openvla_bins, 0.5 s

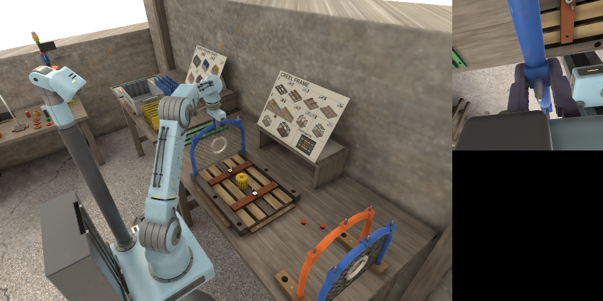R -53 -129 1297, 7 80 60, 55 47 -69, 21. Base. Camera 950, -8 -80 -60

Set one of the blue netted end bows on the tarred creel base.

129 131 130 128 128 128 0 128 128 128
